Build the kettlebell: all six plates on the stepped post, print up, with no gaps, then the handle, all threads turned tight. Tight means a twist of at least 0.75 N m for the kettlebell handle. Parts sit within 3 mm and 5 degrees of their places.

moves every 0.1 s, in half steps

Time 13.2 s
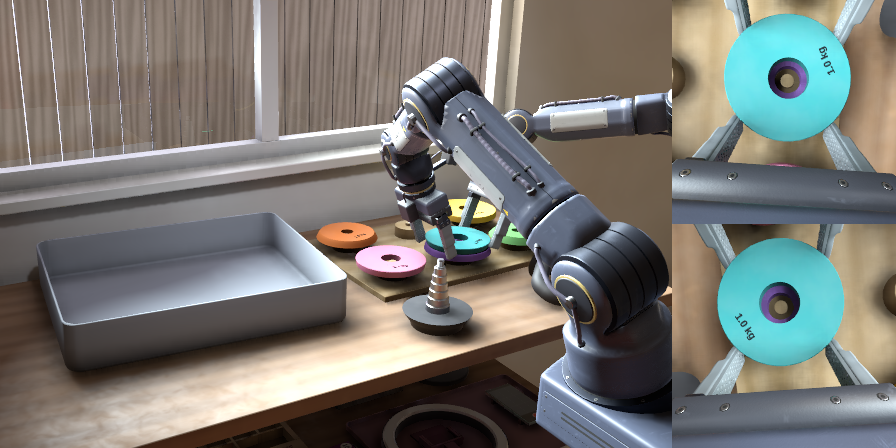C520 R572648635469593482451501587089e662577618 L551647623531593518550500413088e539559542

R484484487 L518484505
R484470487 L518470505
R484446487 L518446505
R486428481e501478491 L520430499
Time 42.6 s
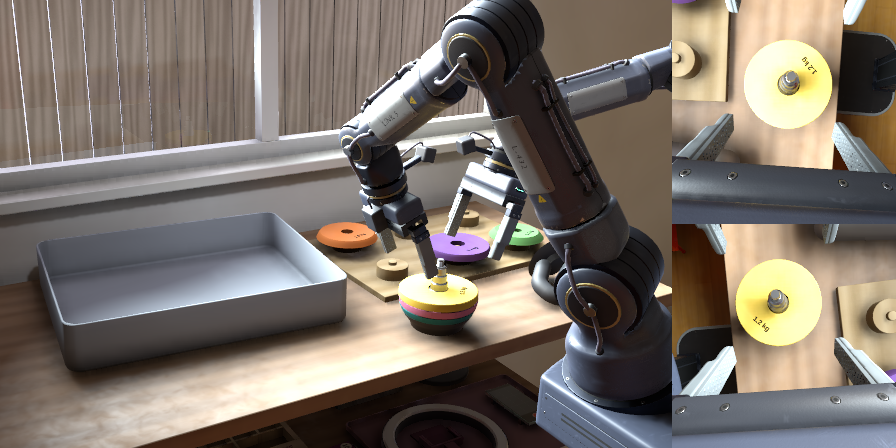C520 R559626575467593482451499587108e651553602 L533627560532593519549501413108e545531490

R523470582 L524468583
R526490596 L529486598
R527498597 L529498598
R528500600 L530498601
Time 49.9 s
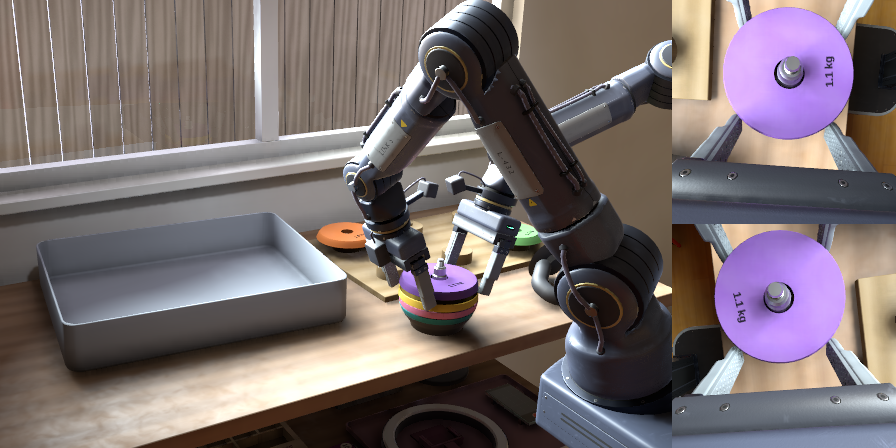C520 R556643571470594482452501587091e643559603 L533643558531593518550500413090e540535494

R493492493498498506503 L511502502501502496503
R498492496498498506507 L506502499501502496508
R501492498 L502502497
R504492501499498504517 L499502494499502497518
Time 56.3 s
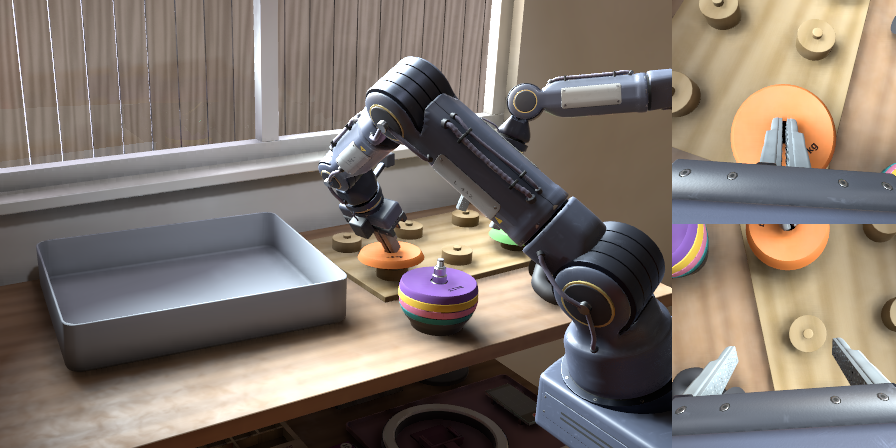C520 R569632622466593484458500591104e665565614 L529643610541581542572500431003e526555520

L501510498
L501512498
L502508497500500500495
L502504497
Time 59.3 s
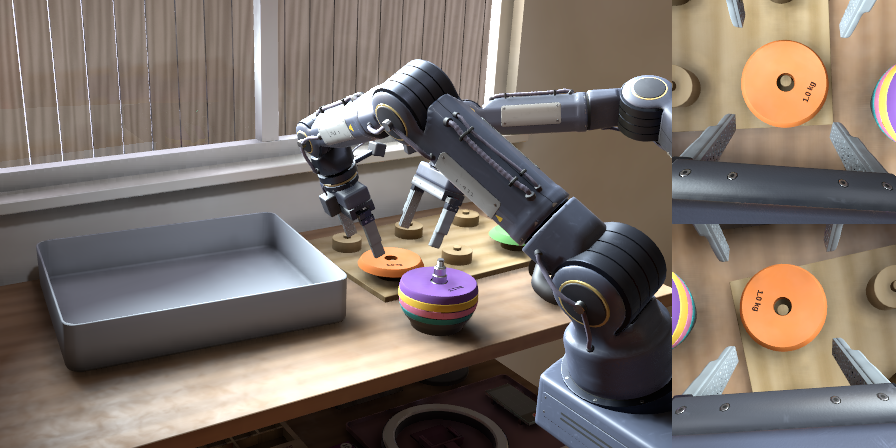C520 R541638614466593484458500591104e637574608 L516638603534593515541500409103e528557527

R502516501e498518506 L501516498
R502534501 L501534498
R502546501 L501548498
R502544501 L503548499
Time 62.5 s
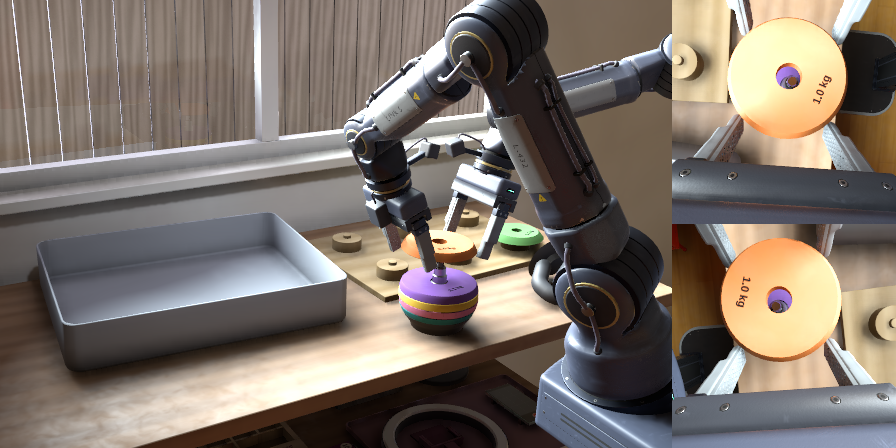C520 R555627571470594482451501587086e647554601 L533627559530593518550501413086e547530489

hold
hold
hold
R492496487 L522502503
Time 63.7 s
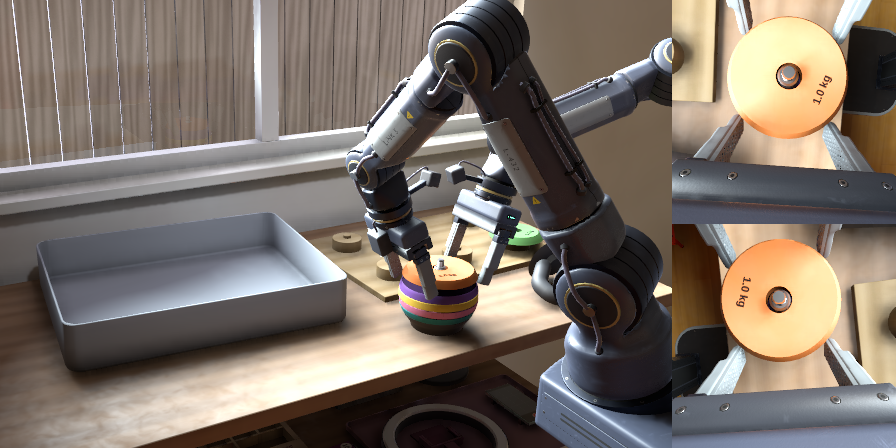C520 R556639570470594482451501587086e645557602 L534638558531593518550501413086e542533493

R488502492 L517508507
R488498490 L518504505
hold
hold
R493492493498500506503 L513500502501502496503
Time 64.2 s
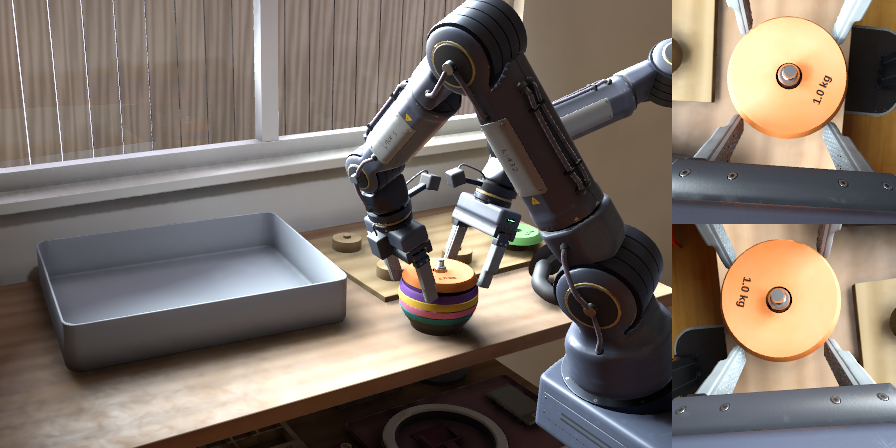C520 R556639570470594482451501587086e644558603 L534639558531593518550501413086e542533493

R498494496498500506508 L510500499501502496507
R501494498 L506500499
R504492501499500504518 L502498497501502496517
R506490502 L499496494
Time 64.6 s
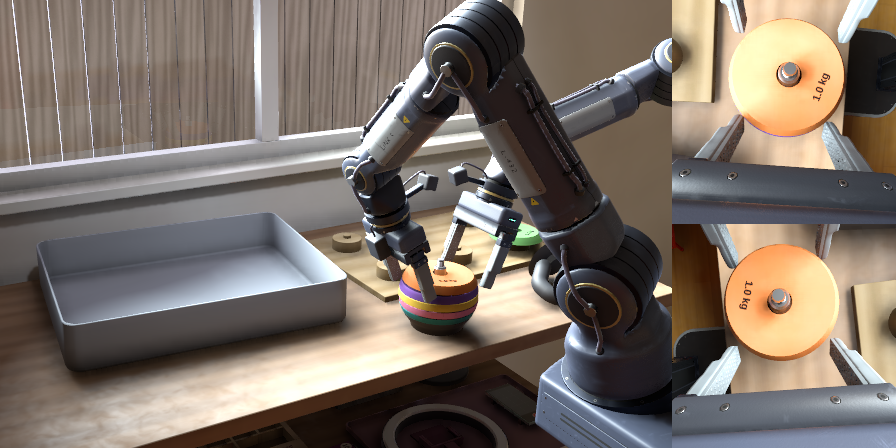C520 R556639570468593482451500587104e645557603 L534640558532593519549500413085e541534493

R511488505 L497490493
R511472505 L499470497500500500500
R512454508 L506452506
R517438525 L518438527
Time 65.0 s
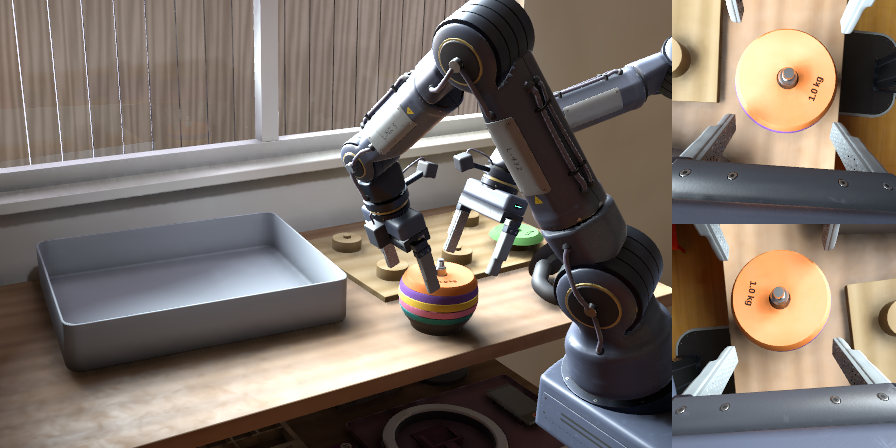C520 R558632572468593482451500587104e649555603 L534633558533593519550500413104e543532491

R529434548e550490511 L531434547
R542452571500498500500 L545452570
R551476586500498500492 L554474586500498500492
R556492594500498500500 L560490594
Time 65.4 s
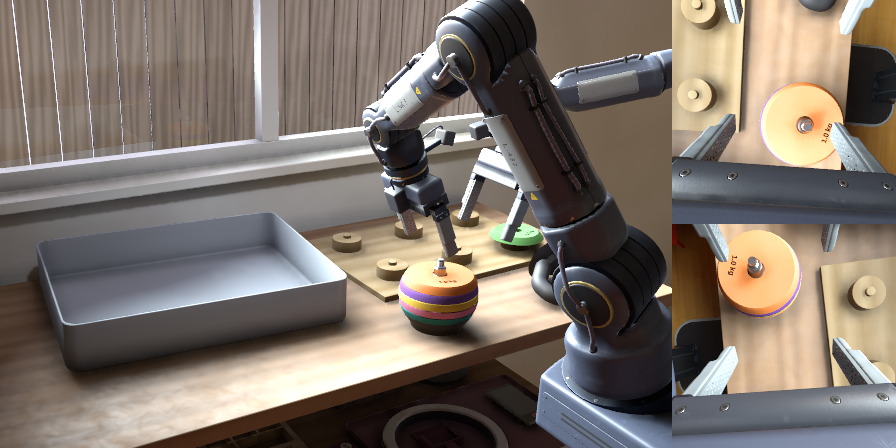C520 R567624588467593481450500587104e661554606 L543624574532593519550500413104e545532496

R557498595500496500500 L560496594500496500500
R555502591 L558500593
R556504594500498500500 L560502594502496501500
R554506593500496500500e545528520 L559506592502496501500
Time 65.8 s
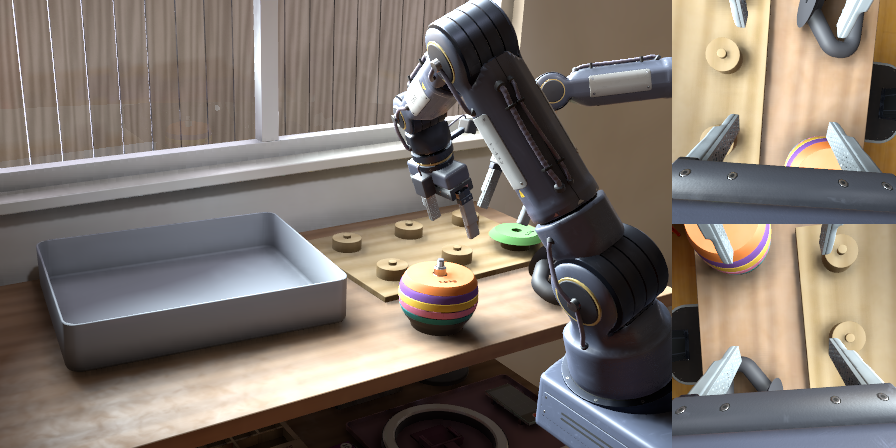C520 R578624608468593480448500585096e673557609 L555625594532593519552500415096e543535510

R554510593e539532521 L558508591
R554514593501496498500 L559512592501496498500
R554518593 L559516592
R552522592500498500500 L558520591502496501500
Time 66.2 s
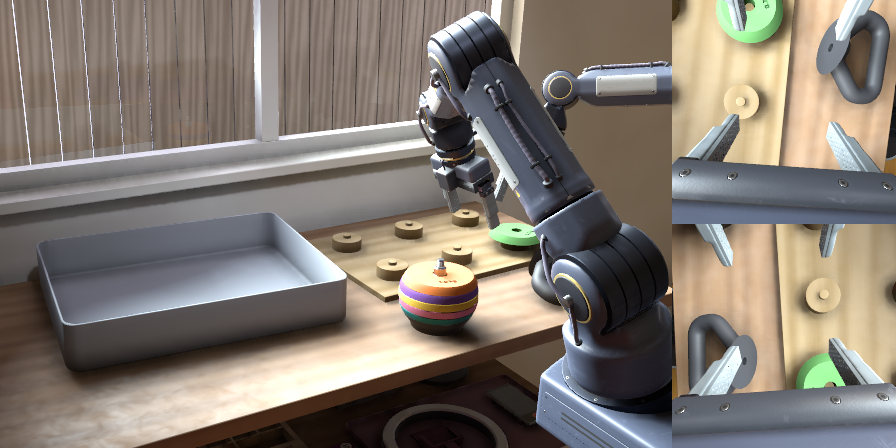C520 R589628628469593480446500584096e680563613 L567628613532593520554499416096e545541527

R553524590500498500500 L556524589502496501500
R552528589502496501500 L554526588
R552532589 L554530588
R545530577e502542518 L548528580502496501500
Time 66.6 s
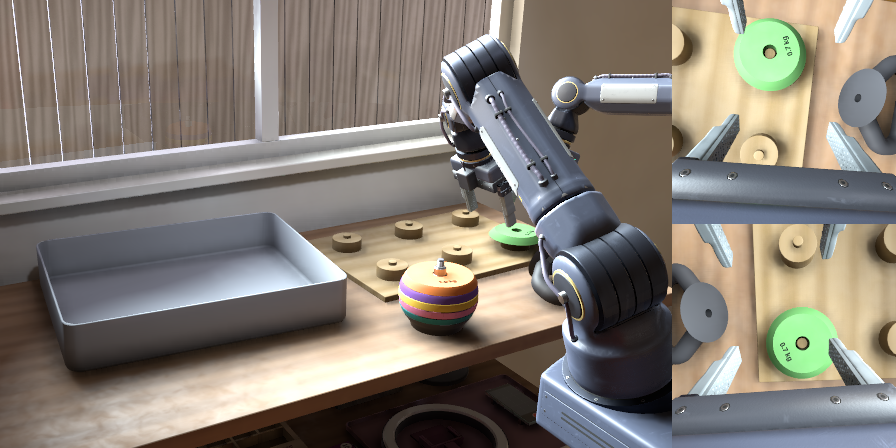C520 R599633645468592479444500583096e684570616 L578633630531593520555500417096e552551545

R538524566501500498500e499540516 L541526565
R530520549e494530513 L530518549
R520512532 L520512532
R509504515 L509504515
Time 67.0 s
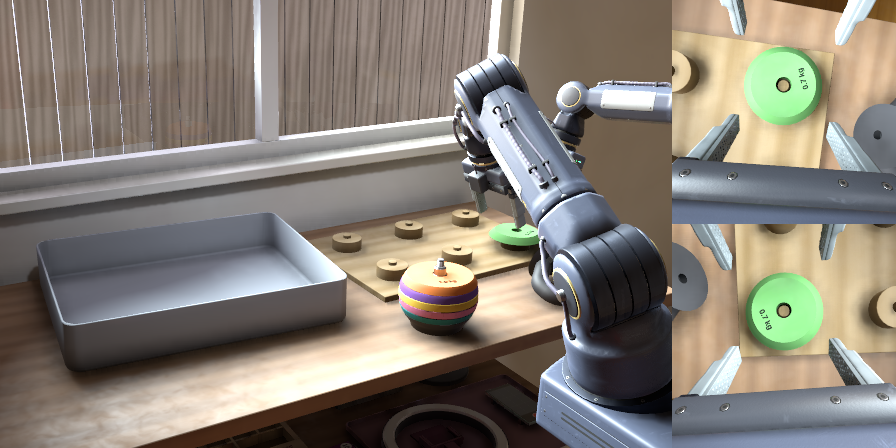C520 R606638657469593479444500583096e684576619 L585638642530593521557500418096e559559555

hold
L498498499501500498500
R498498496500498500500
L499500497
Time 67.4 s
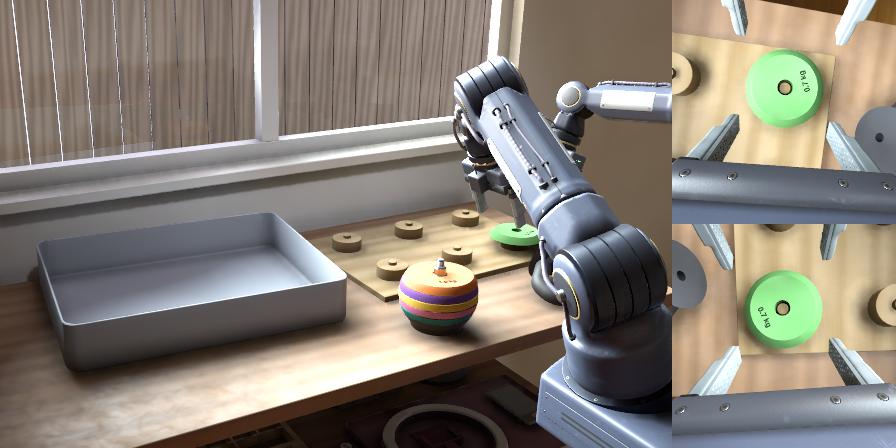C520 R606638657469593479443500582096e684577619 L585638643531593521557500418096e559560555

hold
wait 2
L498498496
R498498496 L496498495
hold
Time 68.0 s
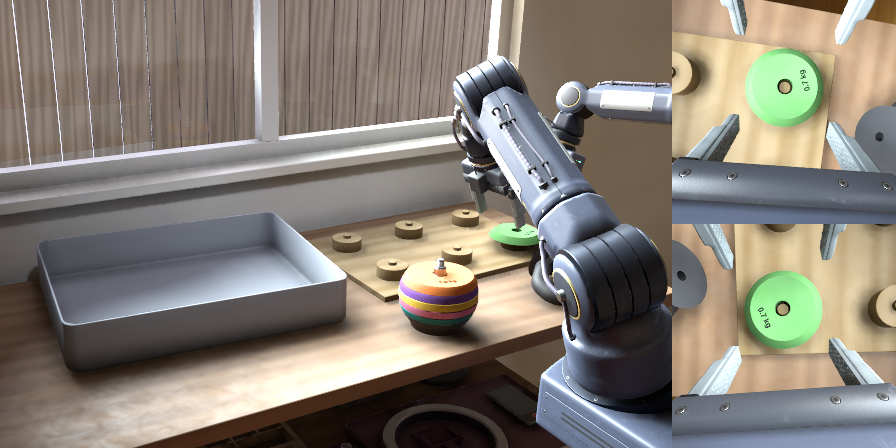C520 R606638657469593478443500582096e684577619 L585638642531593521557500418096e558559555

hold
L499498497
hold
R499506497 L499506497
R499524497 L498522499
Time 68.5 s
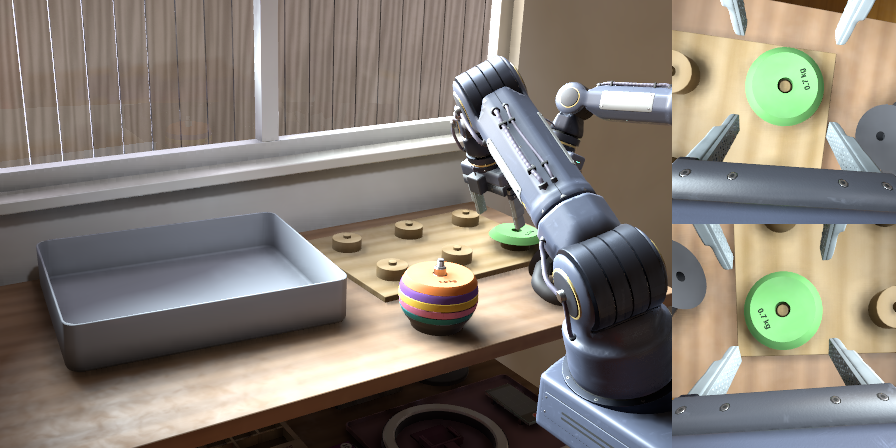C520 R605639656469593479443500582096e684577619 L585639642531593521557500418096e558559555

R499540497 L498540499
R500548500 L498548499
R498546499 L499546497
R499540497 L499540497
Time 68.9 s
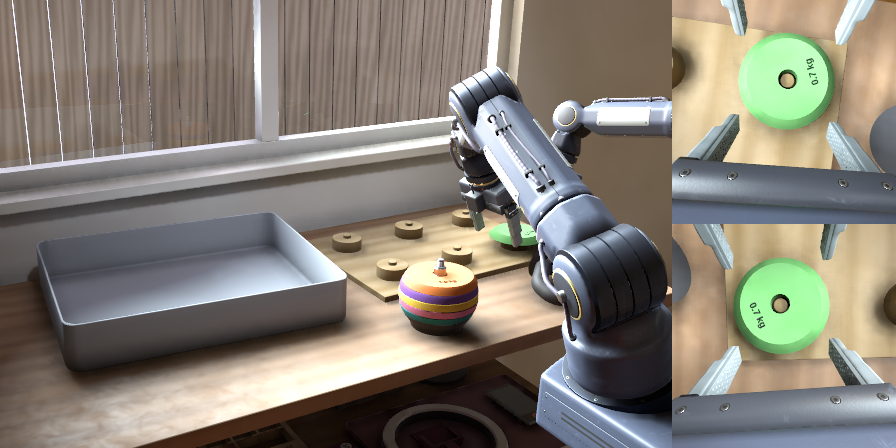C520 R605649657469593478443500582096e683581620 L584649642531593521557500418096e557564557

R498528496502502501481 L501528498500500500481
R498516496 L503516499
R494504494500500500500 L506506502
R491498492 L507498504
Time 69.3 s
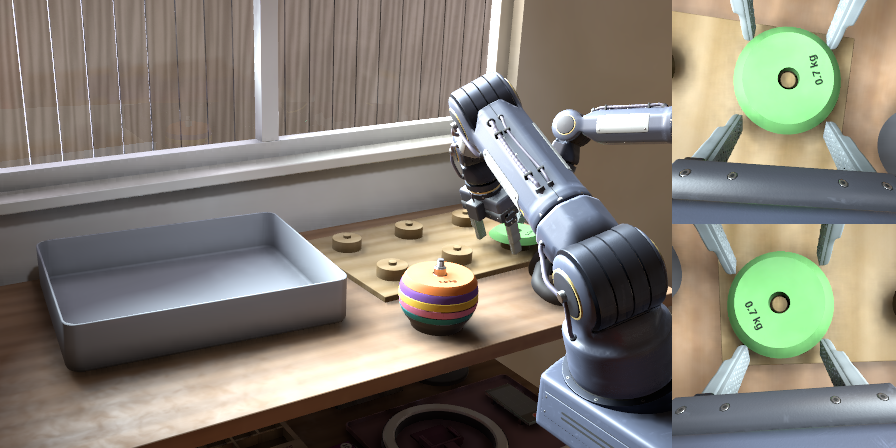C520 R604652656469593479443500583077e683583621 L585652643531593521556500417081e558566559

R489498491 L509498504
R489498491 L509496504
R488498490 L513496506
hold
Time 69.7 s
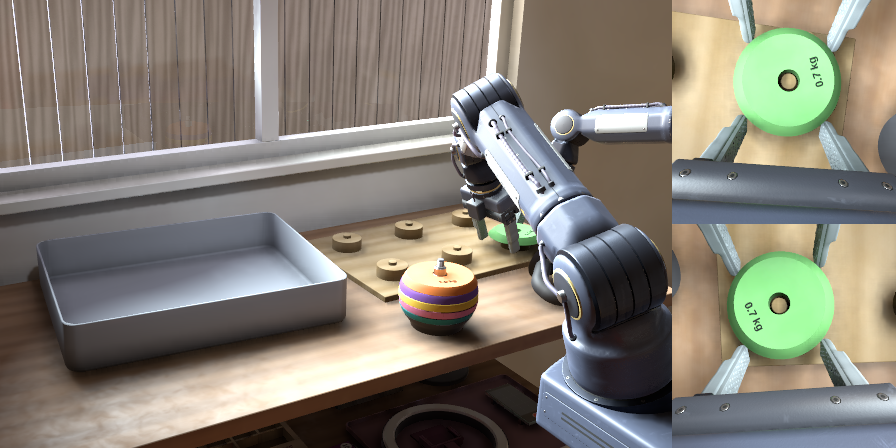C520 R604652656470593480444500583078e683582621 L585652643530593520556500417079e558566560

hold
R487484487 L514484504
R487468487 L512468503
R485444486 L512444503
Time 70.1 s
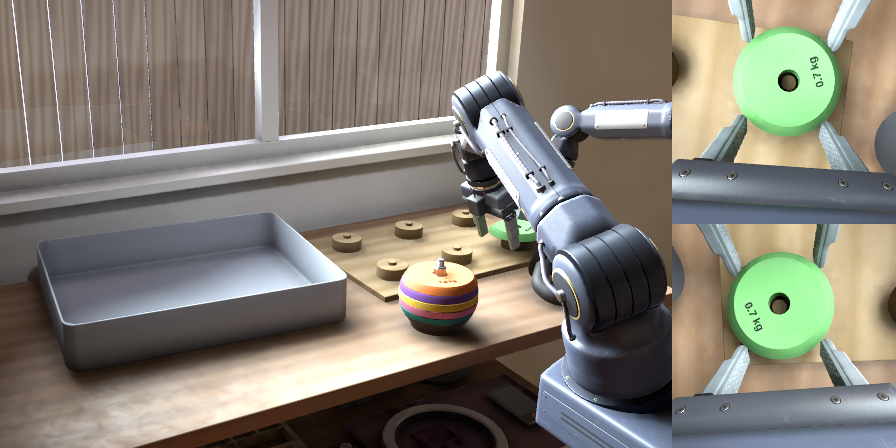C520 R604649656470593480444500583078e683581620 L585649643530593520556499417079e559565559

R483430479e494478494 L509428497
R470424459e495468489 L495420475
R454426432e492460487 L479424448
R441436408498500503500e488458485 L465434426
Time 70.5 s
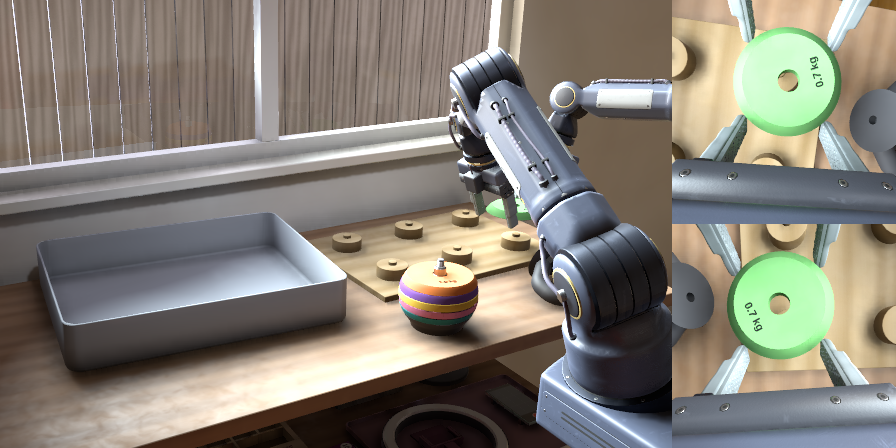C520 R600635649470593480444500583078e683574618 L580636635529593520556500417079e556556552

R436450398e485462486 L459450416504502498500
R433460394498502503500e481466485 L459460413502502497500
R433462394498502503500e476468486 L459462413502504497500
R433466391497502505500e471472486 L457466409
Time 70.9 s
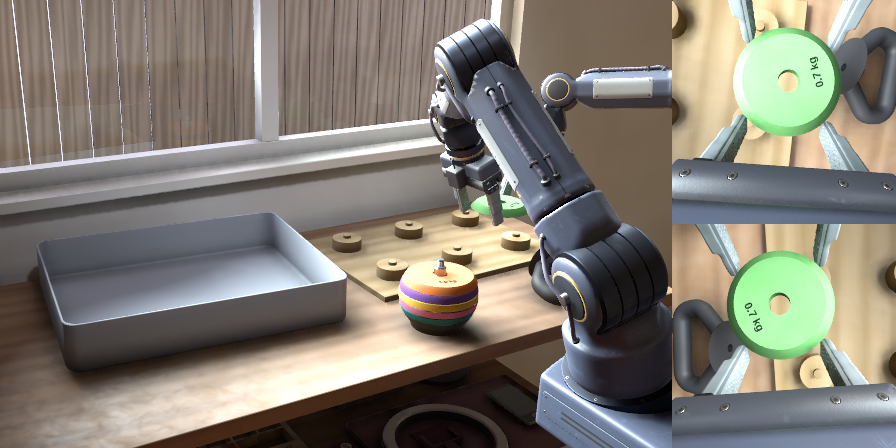C520 R589629630470594481446500584078e680565614 L569629617530593520555500416079e549544535

R433468391497502505500e467472485 L457468409502504497500
R434474390498502503500e461474486 L458474408502504497500
R434476392499504504500e457476486 L458478410502504497500
R433482391 L458484408501504496500
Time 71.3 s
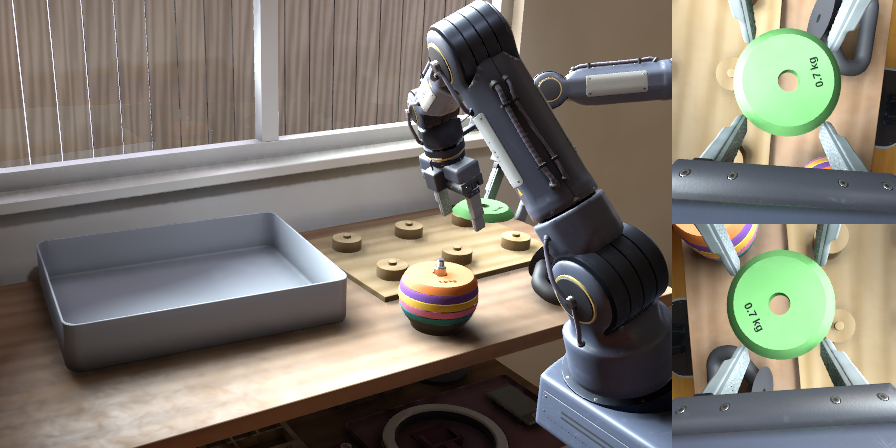C520 R577625609470594482448500586078e673559611 L557625597530593519552501415079e544537517

R433488391497502505500 L458490408501504496500
R433490391497502505500 L458494408501504496500
R433492391498502506500 L458496408501504496500
R433496391498502506500 L459498409501504496500
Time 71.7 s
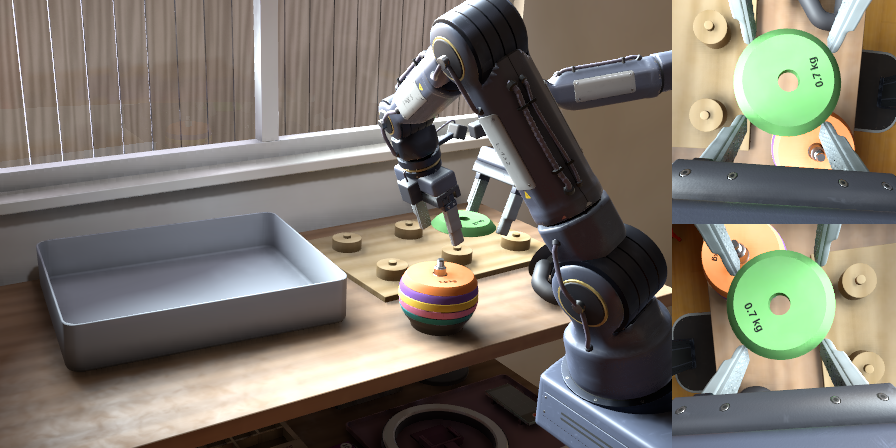C520 R565625589470594482450500587078e662555607 L545624578531593519550501414079e544533501

R435500395498502506500 L460502412
R442502407e435502479 L468506421
R451502422e444504483 L476508434
R462500441498500506500e458504487 L488506456
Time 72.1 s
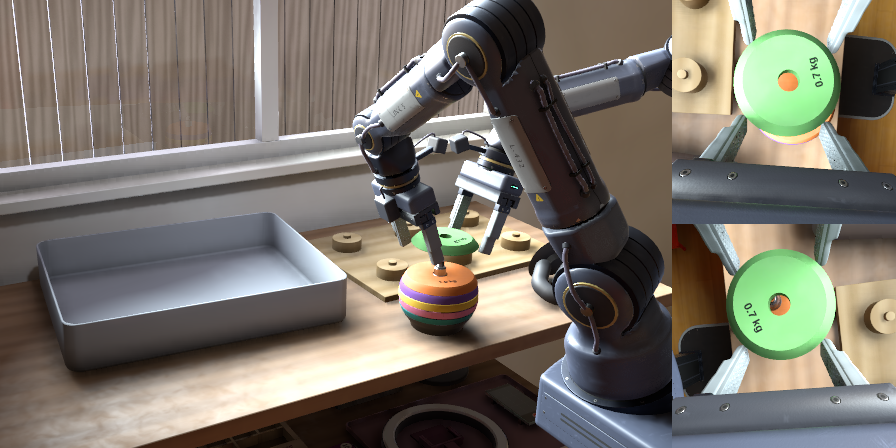C520 R556627573470594482451501587078e649554602 L536626562531593519550501413079e546531491

R471498457 L497504472
R480496472 L506500487
R487492484 L513498499
hold
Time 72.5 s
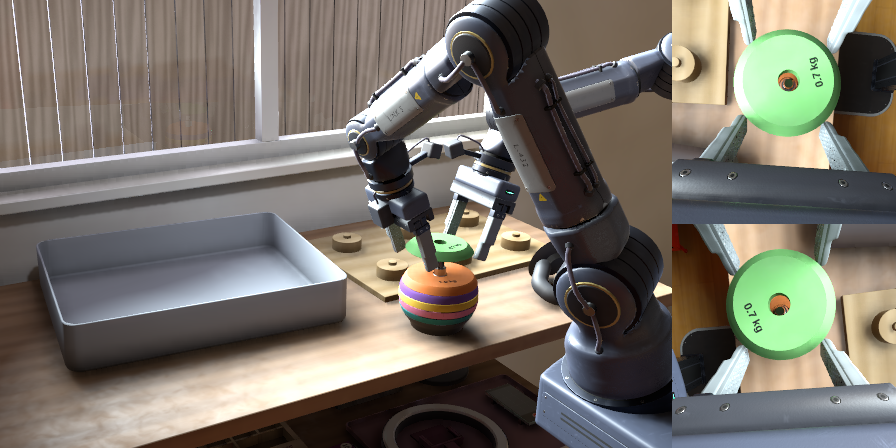C520 R554628570470594482451501587078e646554601 L534627559531593518550501413079e547530489

hold
R494492491 L519502503
R497496491497500505500 L524510504
R497508491 L521518504499502494500
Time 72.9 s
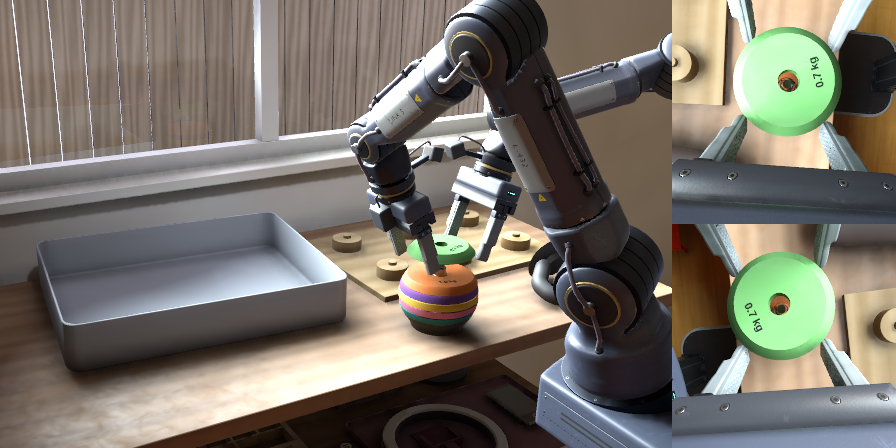C520 R555628570470594482451501587078e646554601 L535629558531593518550500413079e546530489

R492516490 L518522505
R489516491 L517520504
R491512492 L517516504
R491512492 L517516504
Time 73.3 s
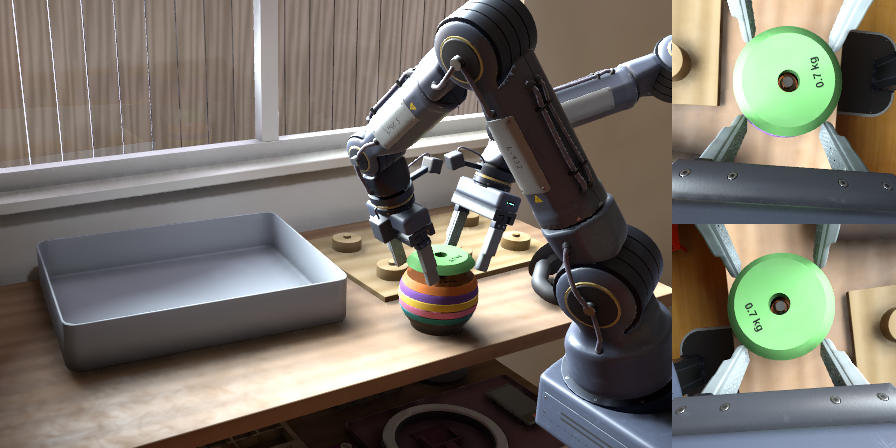C520 R555633570470594481451502587078e645556602 L535633559532593517550499413079e544532491

R491512492 L517516504
R491510492 L517514504
R491506492 L517508504
R491500492 L517504504
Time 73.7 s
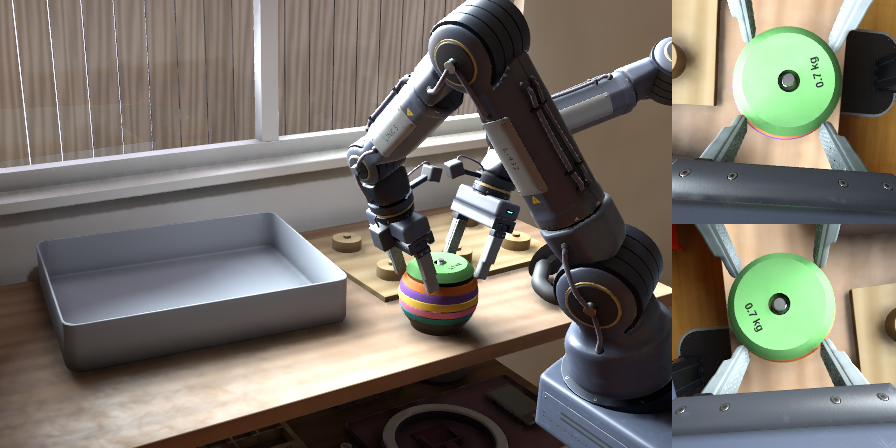C520 R555636570470593481451502587078e644557602 L535636559532593518550499413079e542533492

hold
hold
R494494494499500504503 L513500502
R499494497499500504508 L509500501499502497507
R502494497 L506500499
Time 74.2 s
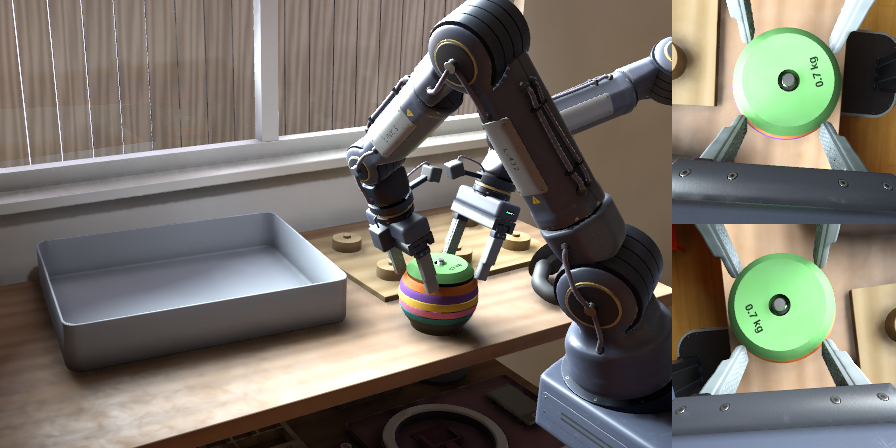C520 R555636570469593482451501587086e645557602 L535636559532593518549500413078e542533492

R507496500498498503510 L504500498499500497517
R511494505499500502500 L499496494
R513490506500500500460 L493490493
R517474507 L487474487
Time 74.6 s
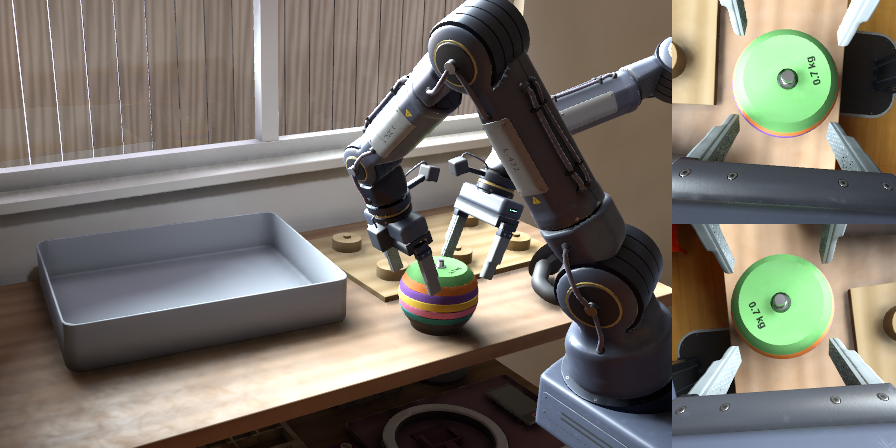C520 R556635570468593481451501587096e647556603 L534636558533593518549499413095e542533492

R524456511 L483458479498498503500
R541440517502500497500 L471444464495492508500
R558438524505500492500 L462440449488484514500
R580452528508500488500e565470492 L456442433486480517500
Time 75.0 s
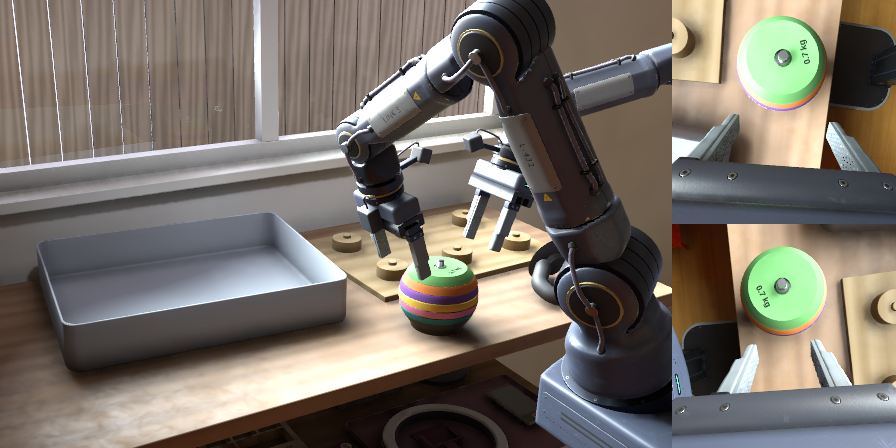C520 R562626573470594482451501587057e656550601 L529627552529594516553499415095e549529486

R595478531507502486500e569474493 L455448423484478521500
R602498531508502484500e569476490 L457458417483476522500
R606508531509500482500e565474485 L456464411482474524500
R602520531510500481500e556480487 L461472417482478520500
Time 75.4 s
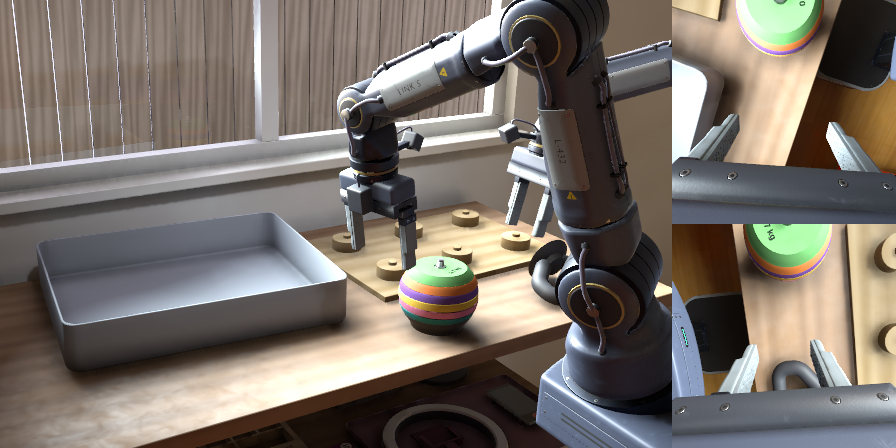C520 R584622580480597489452500588056e670545599 L519617534510599508568499427095e561525477

R601534533510502481500 L465476426485482516500
R593548530511502483500 L474484445491488511500
R587556528511500483500 L483490460495492508500
R576556523508500484500 L493494478
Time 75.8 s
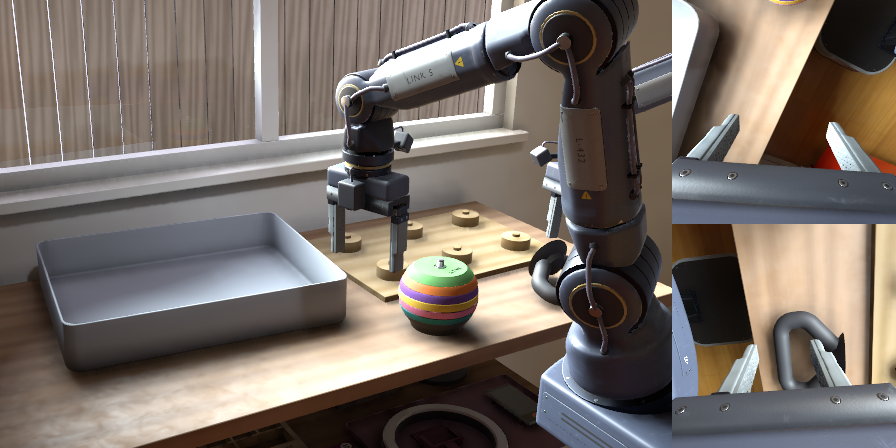C520 R603631587493600496452500588056e679542597 L512613522501600501576500434095e566524474

R563552520506500487500 L498498492499498502500
R545540515505500492500
R531528508503500495500
R515514503
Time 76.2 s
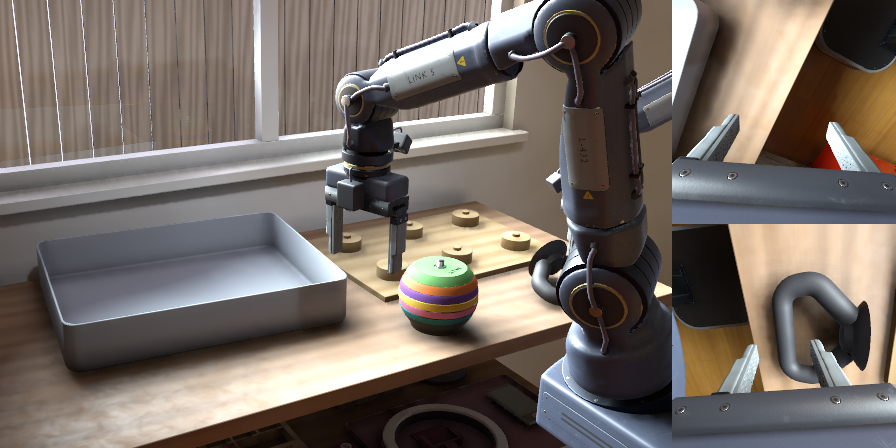C520 R613640590500600500452500588056e681542597 L512613521500600500576500435095e567524473

hold
hold
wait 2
L503498499
R503500499 L504498501
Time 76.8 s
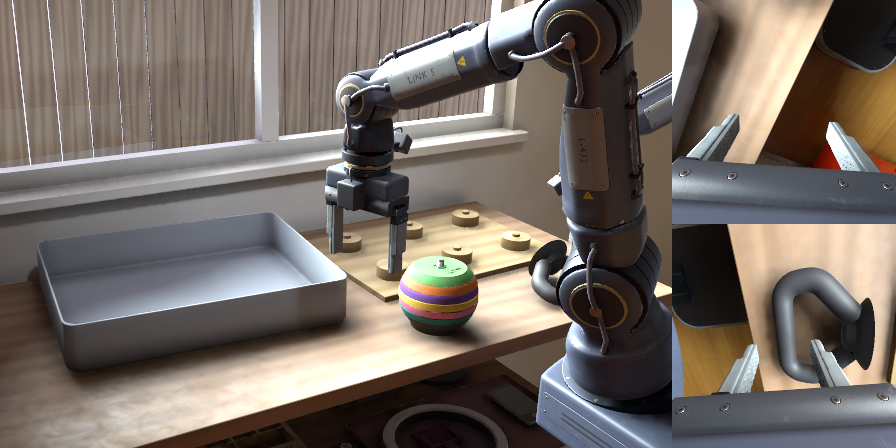C520 R614641591500600500453500588056e681543597 L512613521500600500576500435095e567524473

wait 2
R503498499
hold
R503500499
R500512500
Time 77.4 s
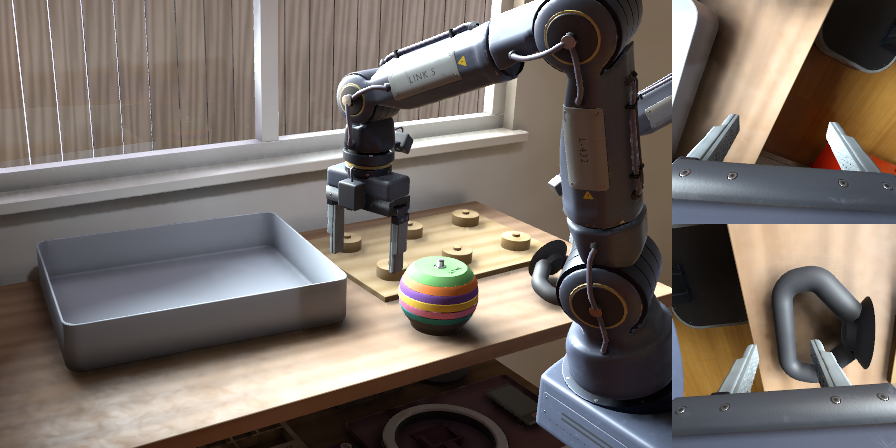C520 R614641591500600500453500588056e682543597 L512613521500600500576500435095e567524473

R502526501
R502544501e484524525
R502558501e477532531
R501558498e474530528
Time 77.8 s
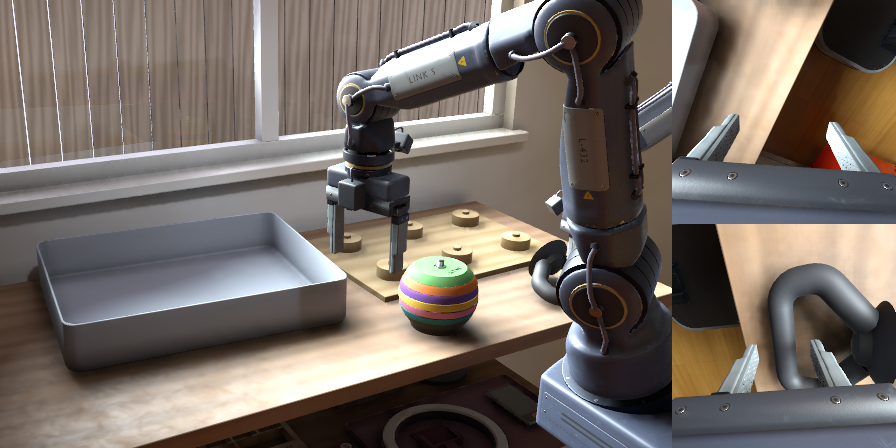C520 R614652591500600500453500588056e678547602 L512613521500600500576500435095e567524473

R501550498e476524522
R501534498e483518515
R502520501
R502506501
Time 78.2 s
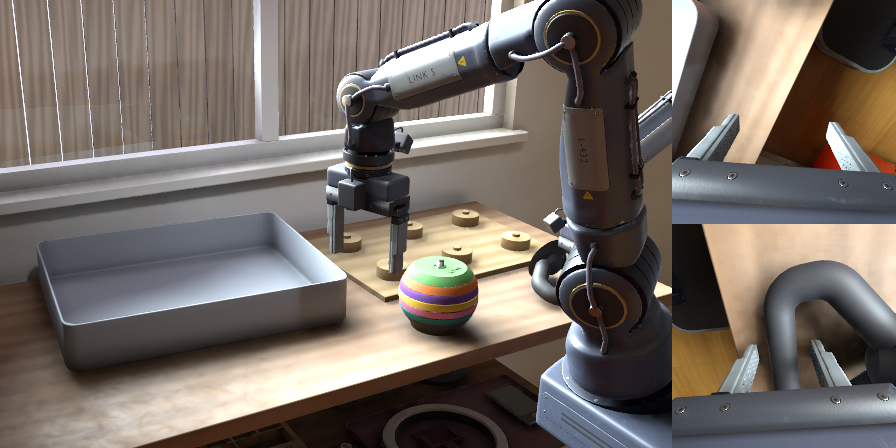C520 R614658591500600500453500588056e674551605 L512613521500600500576500435095e567524473

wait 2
R501500498500500500460
R501500498500500500460
R501498498500500500460
R501498498500500500460
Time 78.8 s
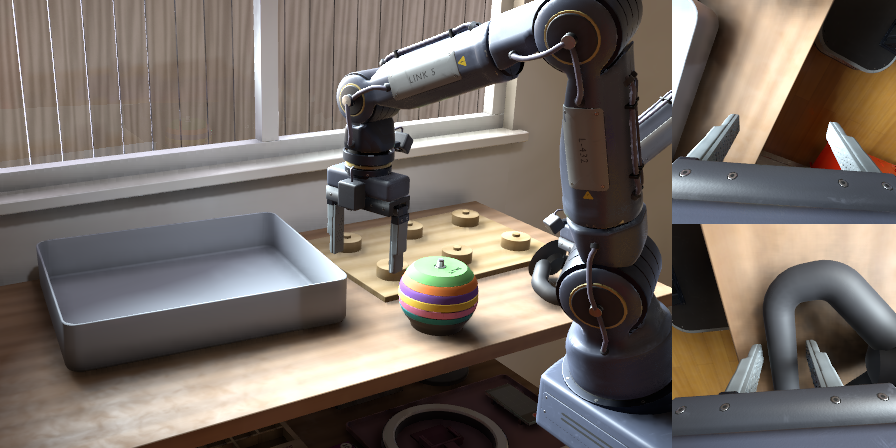C520 R614658591500600500453500588039e674551605 L512613521500600500576500435095e567524473

R501498498500500500461
hold
hold
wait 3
R498490499493504496500
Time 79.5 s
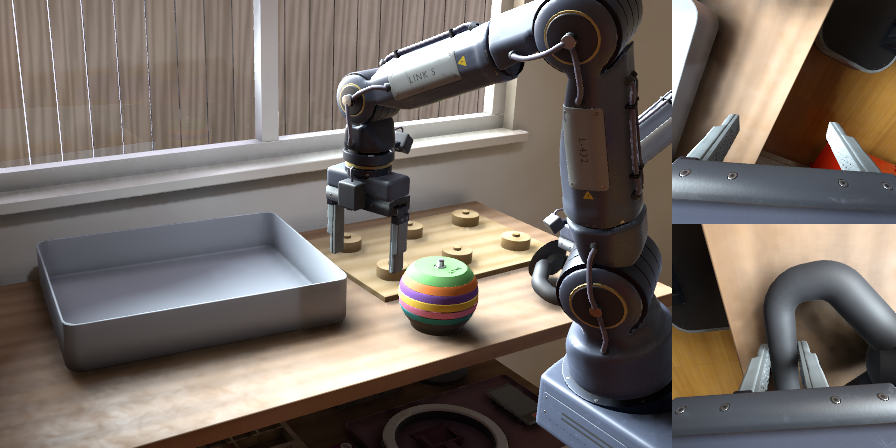C520 R614658591500600499453501588028e674551605 L512613521500600500576500435095e567524473

R493482496486508493500
R488470492474516488500
R482462491468522486500
R478458493466526487500
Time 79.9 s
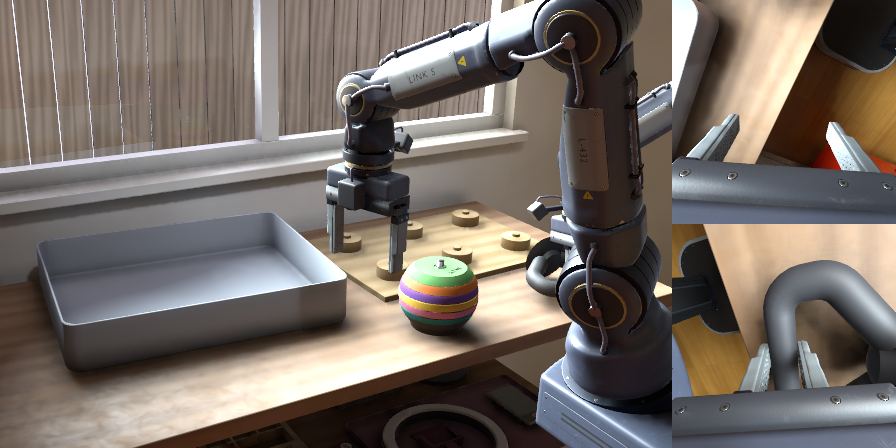C520 R611653590508598481465520591029e674554608 L512613521500600500576500435095e567524473

R476458494464528489500
R476460496465530491500
R474462500464532493500
R474462502463534495500
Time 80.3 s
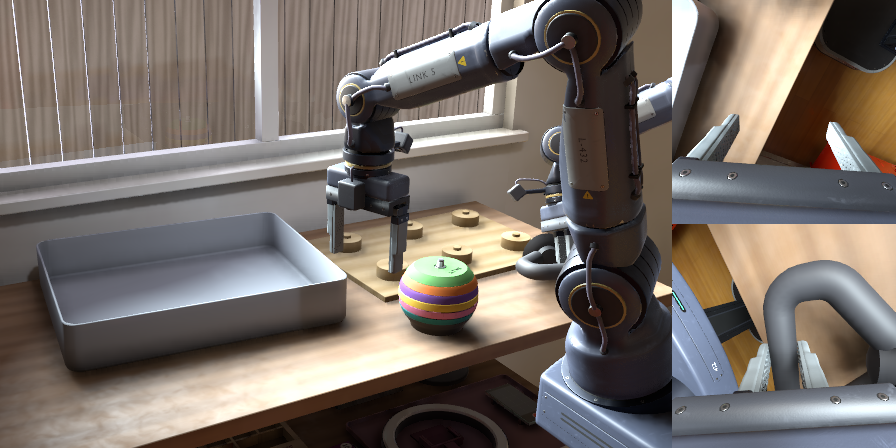C520 R606646590506589455487545588029e673560611 L512613521500600500576500435095e567524473

R474462507463536497500
R476464511462536499500
R480466513462534499500e522542521
R483468518463534502500
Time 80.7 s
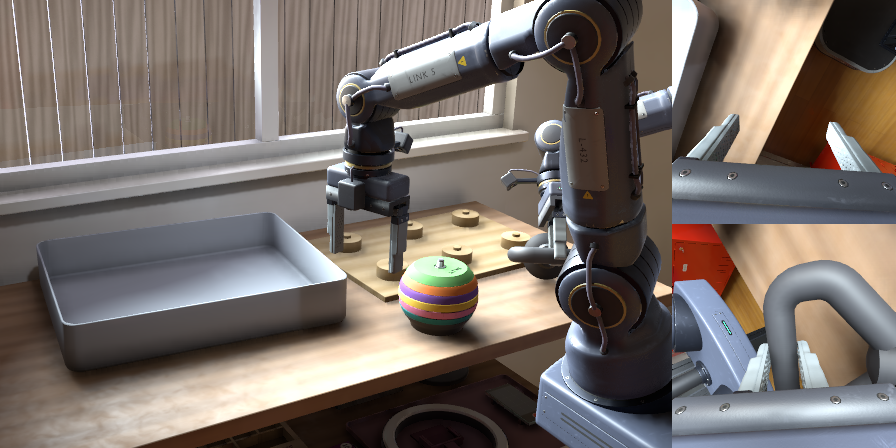C520 R601640592493575434507566574029e676567615 L512613521500600500576500435095e567524473

R487470520463534505500
R492472523462532506500
R497474522463530509500
R502476526463528512500
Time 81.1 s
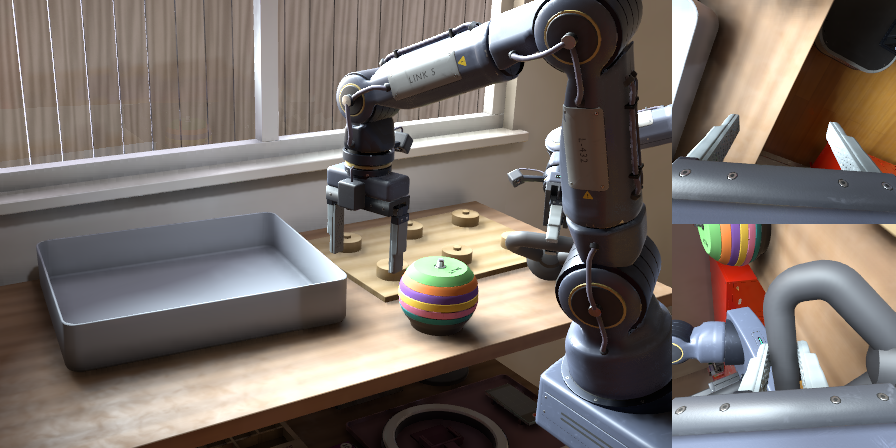C520 R599635598472554421517584552029e683575618 L512613521500600500576500435095e567524473

R505480525465526510500
R507484522469520511500
R511488517476514508507
R510492511485506505500
